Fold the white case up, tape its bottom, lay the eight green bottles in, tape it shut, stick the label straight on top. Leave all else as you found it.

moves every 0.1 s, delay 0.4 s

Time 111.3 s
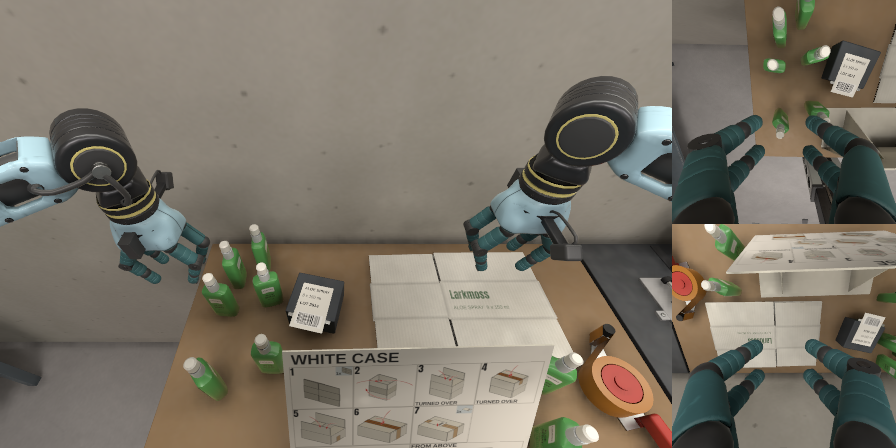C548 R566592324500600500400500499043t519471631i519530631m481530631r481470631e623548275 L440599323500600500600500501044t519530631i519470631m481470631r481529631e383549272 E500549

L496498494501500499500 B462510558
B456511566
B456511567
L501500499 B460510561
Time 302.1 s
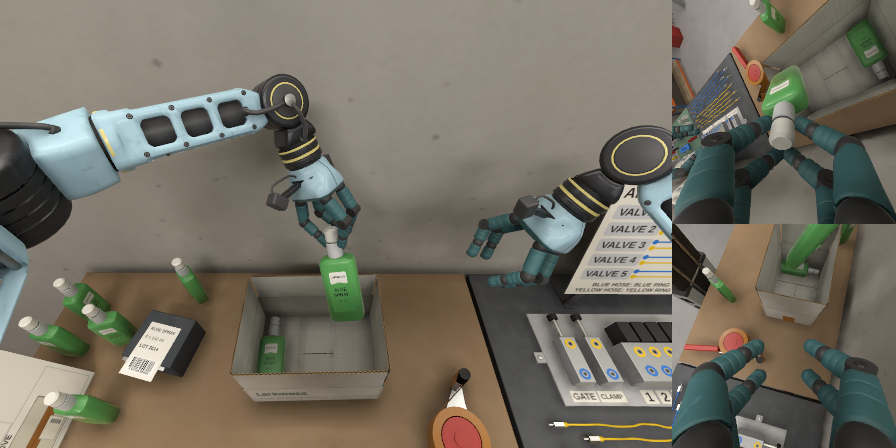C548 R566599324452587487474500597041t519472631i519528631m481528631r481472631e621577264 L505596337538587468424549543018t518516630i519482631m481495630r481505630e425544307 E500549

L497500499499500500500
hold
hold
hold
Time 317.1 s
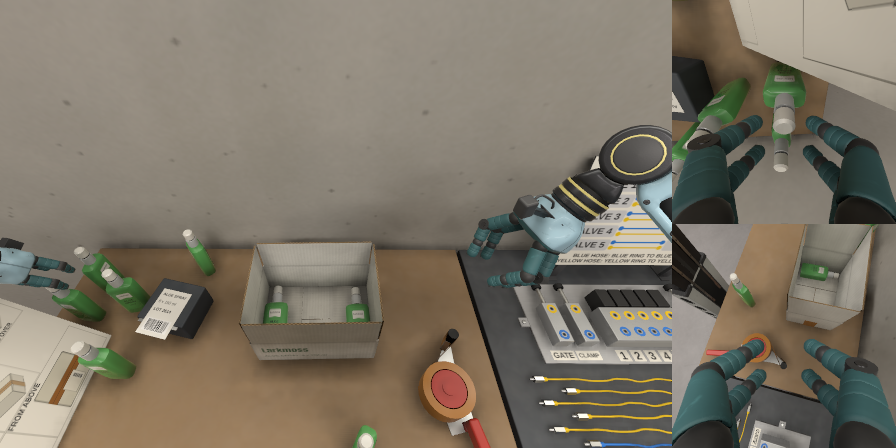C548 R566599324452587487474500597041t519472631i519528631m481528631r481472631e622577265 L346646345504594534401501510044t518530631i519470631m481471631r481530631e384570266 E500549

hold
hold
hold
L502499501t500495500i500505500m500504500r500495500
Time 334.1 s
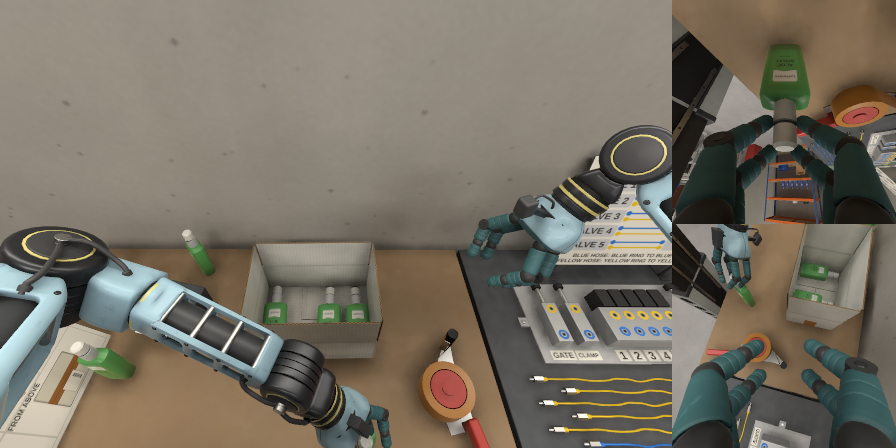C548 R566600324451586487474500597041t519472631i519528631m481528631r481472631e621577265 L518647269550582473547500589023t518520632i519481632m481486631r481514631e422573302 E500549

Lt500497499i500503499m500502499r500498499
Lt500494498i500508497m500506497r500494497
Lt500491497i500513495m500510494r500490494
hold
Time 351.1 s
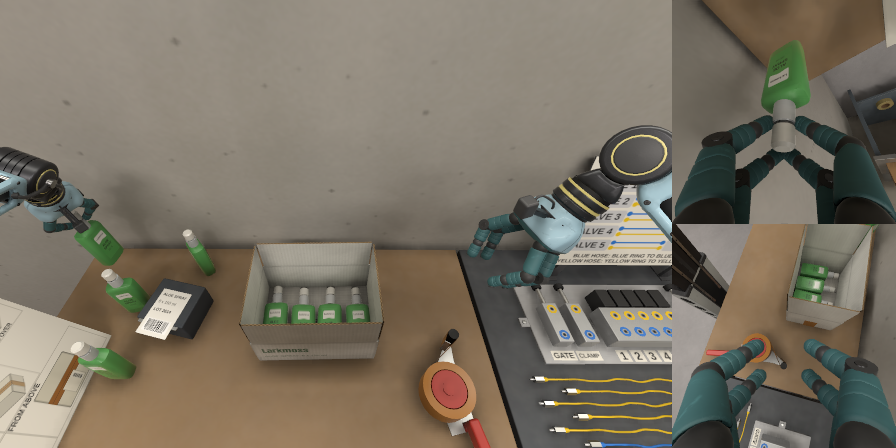C548 R566600324452586487474500597041t519472631i519528631m481528631r481472631e621577264 L359618375467585540431507428018t519517630i519483631m481495630r481505630e387553277 E500549

L578471502496530488500
L580475499495529489500
L581479496494529489500
L581481494493529490500
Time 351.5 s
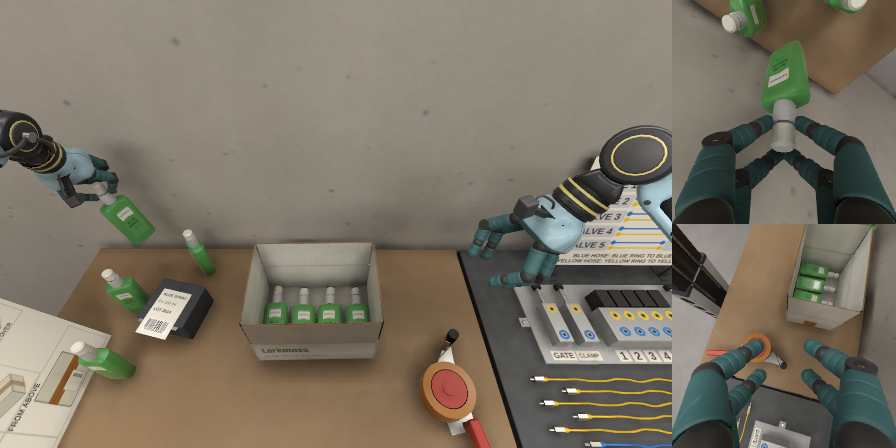C548 R566599324452587487474500597041t519472631i519528631m481528631r481472631e622577265 L383604380497589546411518459018t519517630i519483631m481495630r481505630e387549278 E500549

L581484492493528490500
L582486490492528491500
L582489488491528492500
L582490485490528493500
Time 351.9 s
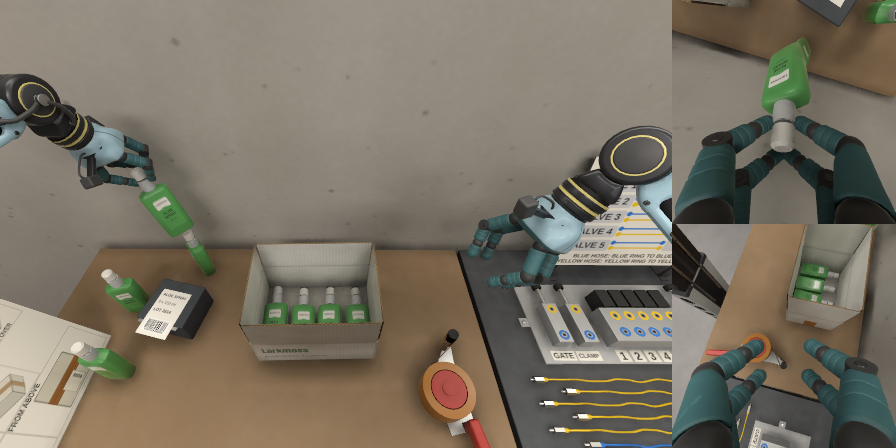C548 R566600324452586487474500597041t519472631i519528631m481528631r481472631e621577264 L410596379522590538404528490018t519517630i519483631m481495630r481505630e391548283 E500549

L582493483490528494500
L581494481490527494500e543497530
L580496478491525495500i500532482
L579498474494517497500
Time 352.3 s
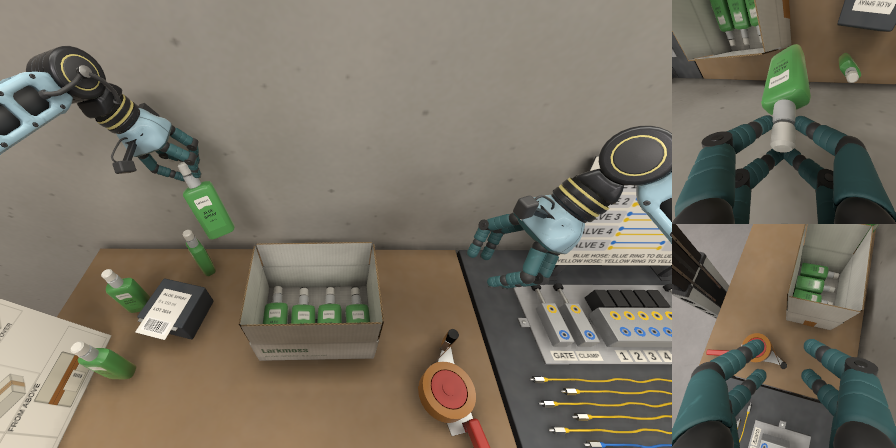C548 R566600324452587487474500597041t519472631i519528631m481528631r481472631e621577264 L438592376540590519409537518018t519517630i519483631m481495630r481505630e399547292 E500549

L578500470497509498500
L575502465499503499500
L571505459
L563509451
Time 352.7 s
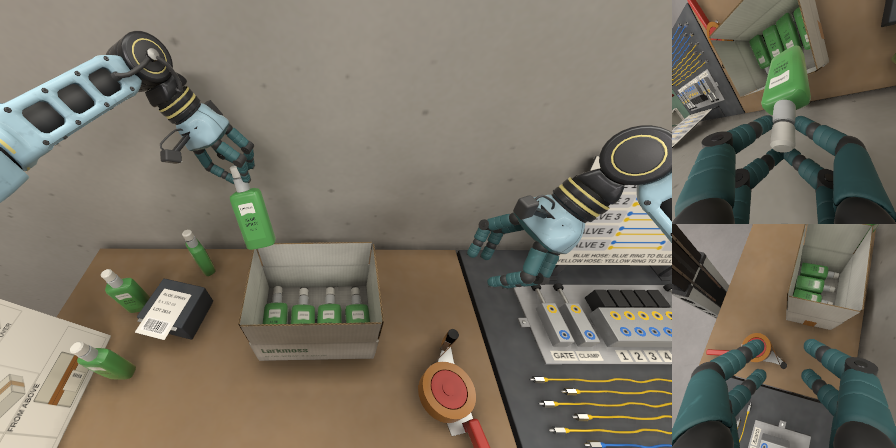C548 R566599324452587487474500597041t519472631i519528631m481528631r481472631e621577264 L465590370547588495420545540018t518517630i519483631m481495630r481505630e412546301 E500549

L554512447
L534509459
L516505477
hold
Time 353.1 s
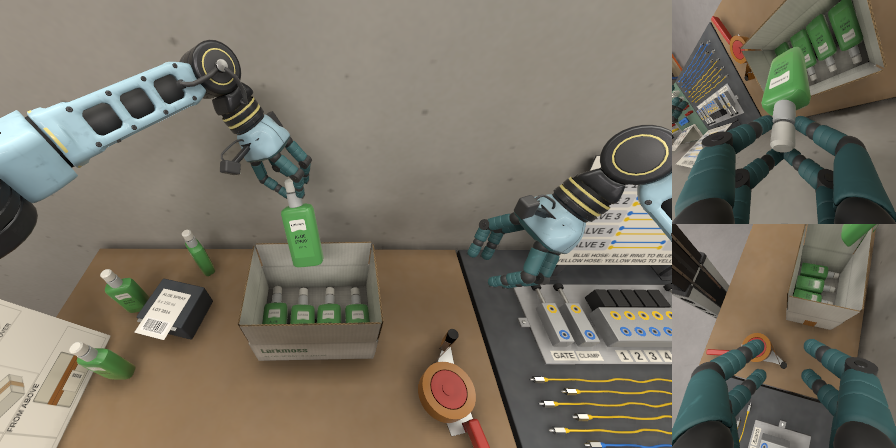C548 R566599324452586487474500597041t519472631i519528631m481528631r481472631e621577264 L491591358547588492422546543018t518517630i519483631m481495630r481505630e416546303 E500549

L498500498499500499500
hold
L498502499
L500521498t500480492i500533482
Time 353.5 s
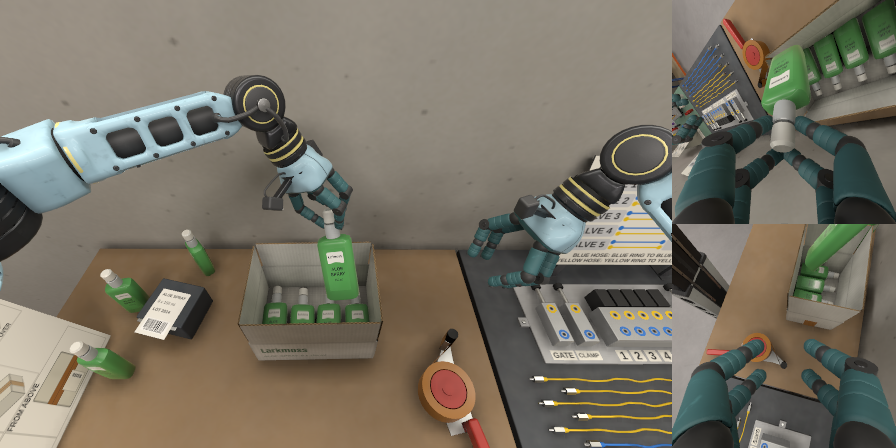C548 R566599324451586487474500597041t519472631i519528631m481528631r481472631e621577264 L503594346547588492422546543018t518517630i519483631m481495630r481505630e416547303 E500549

L501543497
L502560495499499500500
L503566494
L505567492
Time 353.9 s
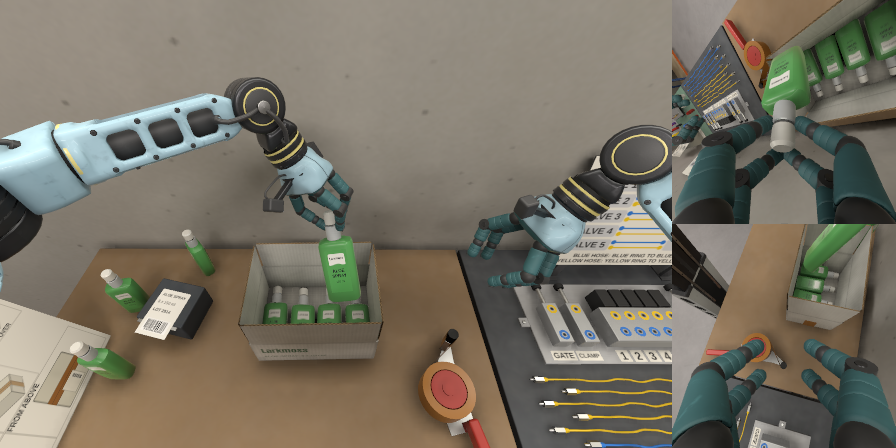C548 R566599324451586487474500597041t519472631i519528631m481528631r481472631e621577264 L503595346548587491423547543018t518517630i519483631m481495630r481505630e416548303 E500549

L506566490
L508559488
L509551488
L509540489
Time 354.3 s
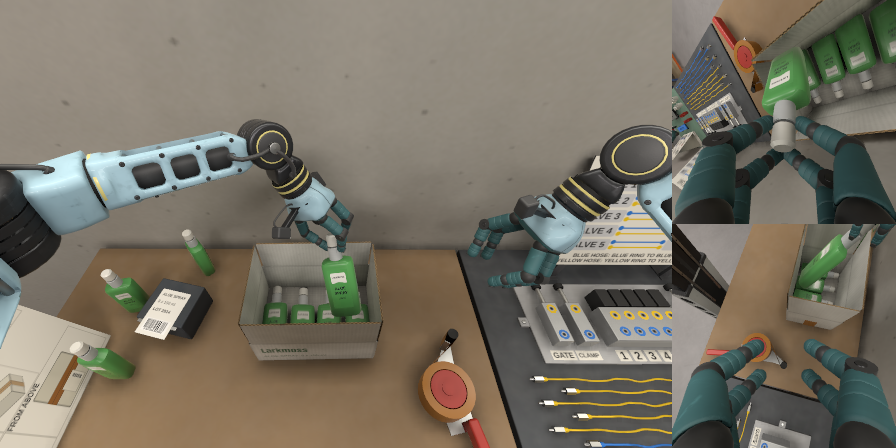C548 R566599324451586487474500597041t519472631i519528631m481528631r481472631e621577264 L504615345548587491422547542018t518517630i519483631m481495630r481505630e418557304 E500549

L507530493501499499500
L505521504501497497500
L504516515502493495500
L505513520503489493500
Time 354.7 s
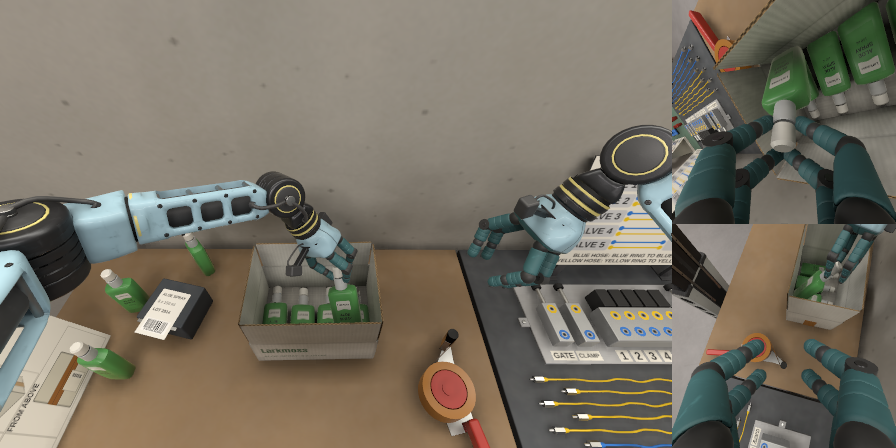C548 R566599324452586487474500597041t519472631i519528631m481528631r481472631e621577264 L507633342548587491422547542018t518517630i519483631m481495630r481505630e421564303 E500549

L505513520505487492500
L505515516506485492500
L505517515507484493500
L504519512507483494500
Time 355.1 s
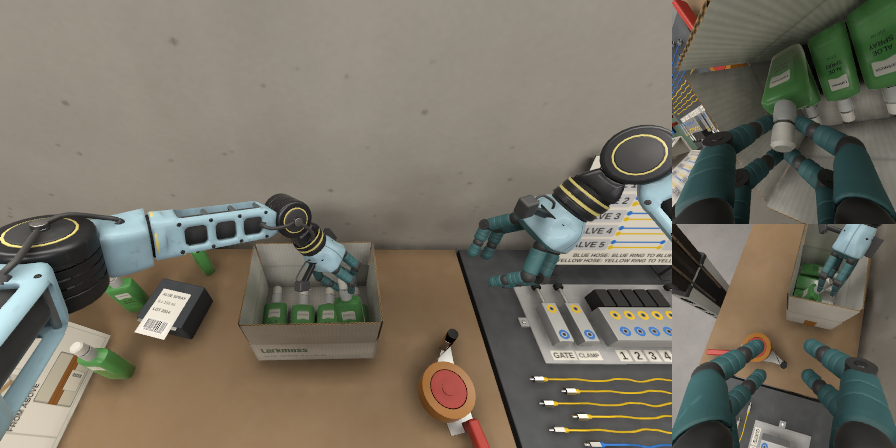C548 R566599324451586487474500597041t519472631i519528631m481528631r481472631e621577264 L510643344551586494422549539018t518517630i519483631m481495630r481505630e424571303 E500549

L504520511506483496500
L504522509505483497500
L504523508503484499500
L504524506501485500500e517506502
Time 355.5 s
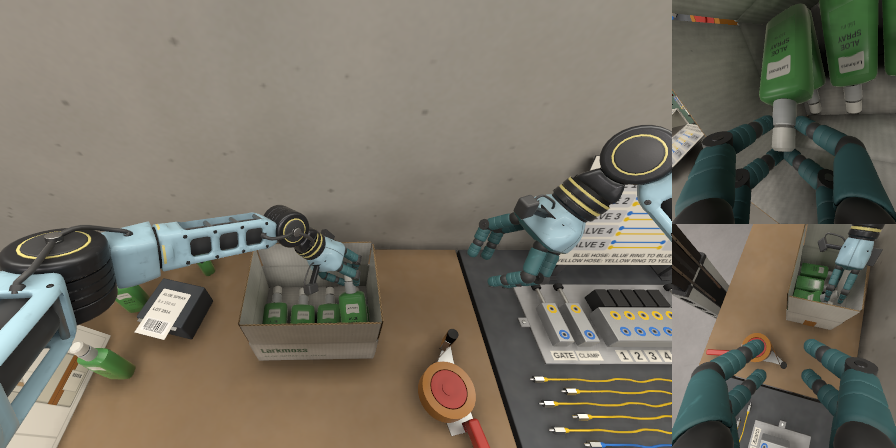C548 R566599324451586487474500597041t519472631i519528631m481528631r481472631e621577264 L512649351558581509421554529018t519517630i519483631m481495630r481505630e425575302 E500549

L503526504499486502500
L502527502497487503500
L501527500497488504500
L500518499498491503500
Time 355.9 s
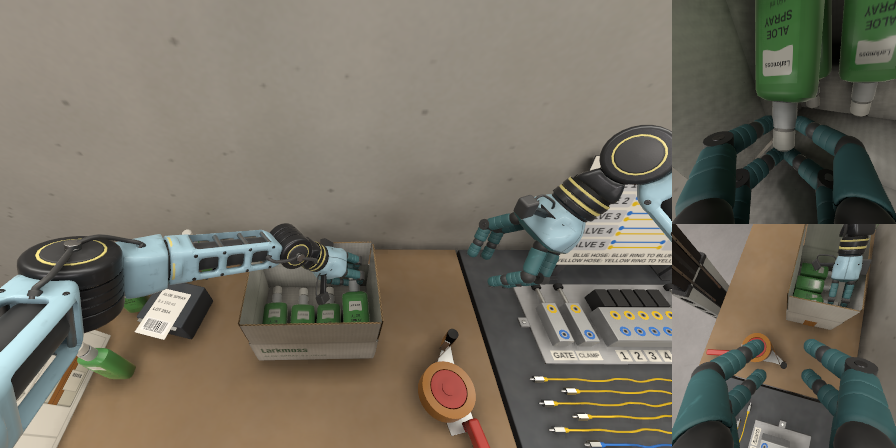C548 R566599324452586487474500597041t519472631i519528631m481528631r481472631e621577264 L514656354558578523418555517016t519517630i519484631m481495630r481505630e427577301 E500549

hold
L498502499
hold
hold
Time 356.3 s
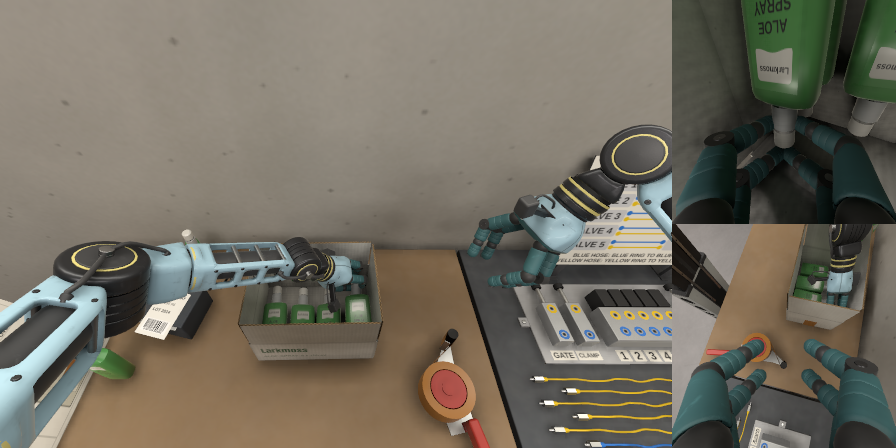C548 R566599324451586487474500597041t519472631i519528631m481528631r481472631e621577264 L515666356551581529415552501015t519516630i519485630m481495630r481505630e435581301 E500549

Rt500498500i500502500m500502501r500498500 Lt500486494i499522488m500522487r500478487
Lt500495498i500508497m500508496r500492496
Rm500502500 Lt500501500i500499500m500499500r500501500
Lt500503500i500497500m500497500r500503500
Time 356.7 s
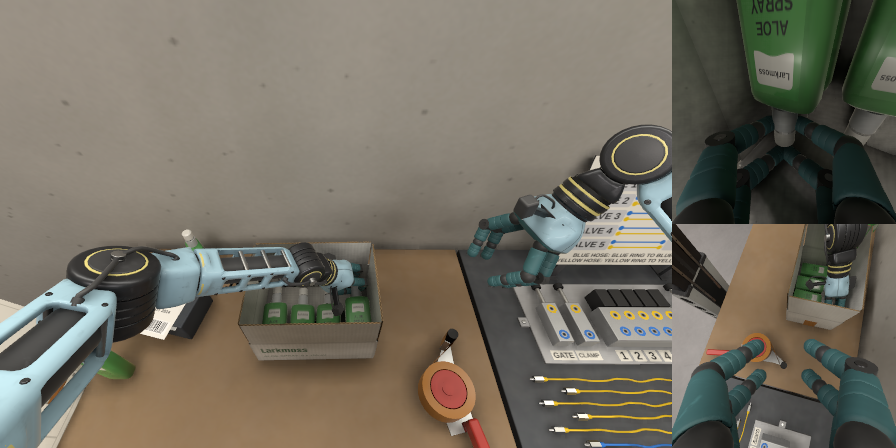C548 R566599324451586487474500597041t519472631i519528631m481528631r481472631e621577264 L515668356549582530414552499013t519515630i519486630m481495630r481505630e435581301 E500549

Lt500504500i500496500m500495500r500505500
Lt500513500i500488499m500482500r500518500
Li500489500m500482501r500518501
Lt500504501i500494501
Lr500507500
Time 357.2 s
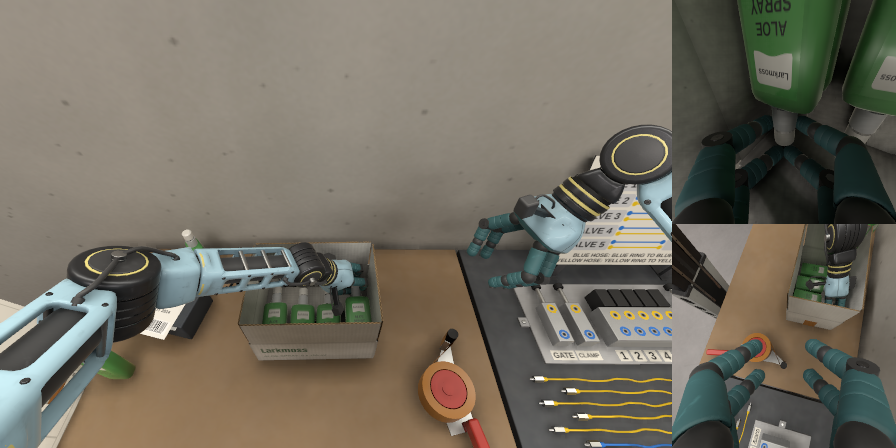C548 R566599324451586487474500597044t519470631i519530631m481530631r481470631e621577264 L515668356549582531414552499022t519520630i519482631m481492630r481508630e435581301 E500549

Lm500497500
L498498498t500499500r500502500
L494491496
L490482492
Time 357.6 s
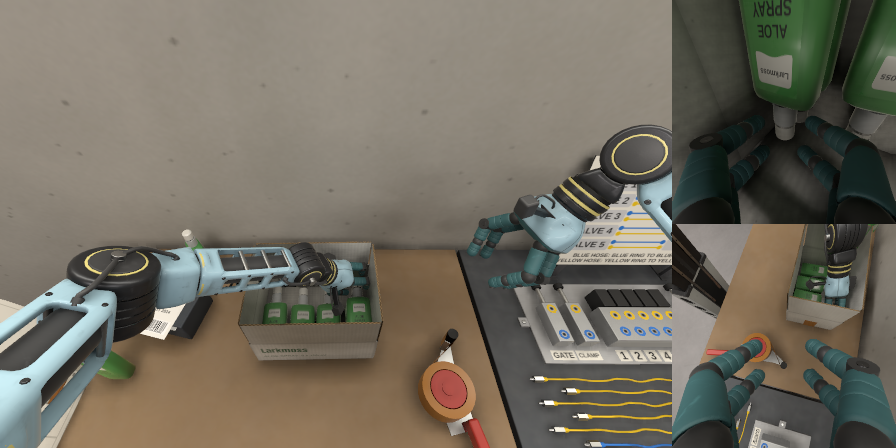C548 R566599324451586487474500597044t519470631i519530631m481530631r481470631e621577264 L515667356549582531414552499041t519529631i519472631m481475631r481524631e435581301 E500549

L484468489e467494495
L482455487e460497490
L484440490e461493490
L489432494
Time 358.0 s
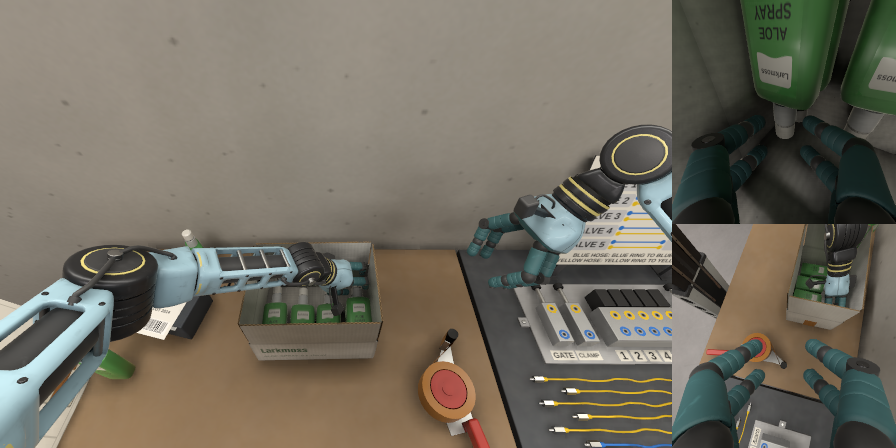C548 R566599324451586487474500597044t519470631i519530631m481530631r481470631e621577264 L513665355549582531414552499038t519527631i519473632m481473631r481527631e432580301 E500549

L495436497
L499445498
L501451499
L497452498500503501500
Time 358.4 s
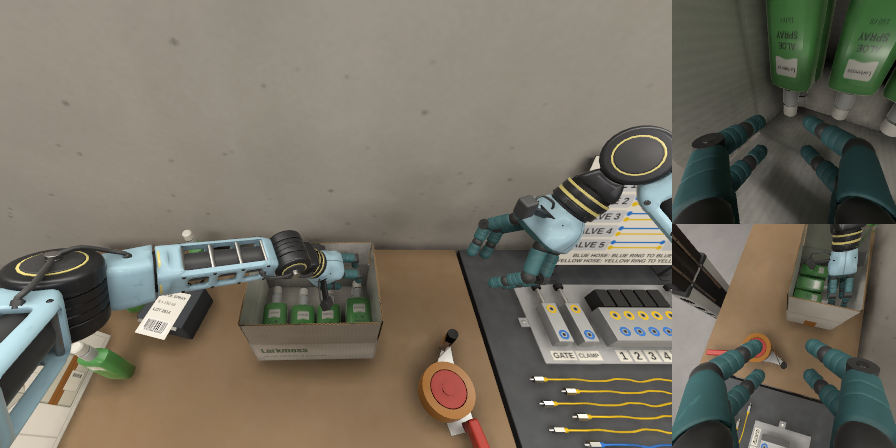C548 R566600324451586487474500597044t519470631i519530631m481530631r481470631e621577264 L508647352549582531414552499038t519527631i519473632m481473631r481527631e419577298 E500549

L484456492503513504500
L467462486507524507500
L455467480510533509500e462473483
L451469479510536509500
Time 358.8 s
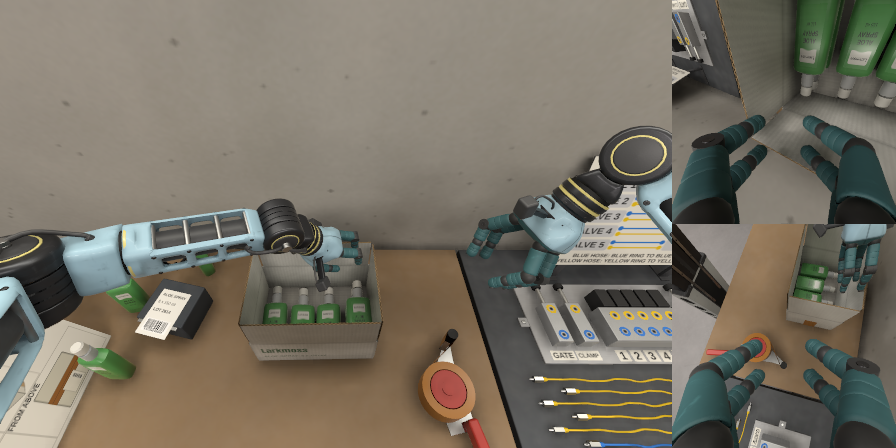C548 R566600324451586487474500597044t519470631i519530631m481530631r481470631e621577264 L508629352549582531414551499038t519527631i519473632m481473631r481527631e414570299 E500549

L450469478510537509500
L451468479510537508500
L451468479510537507500
L451468478510536506500
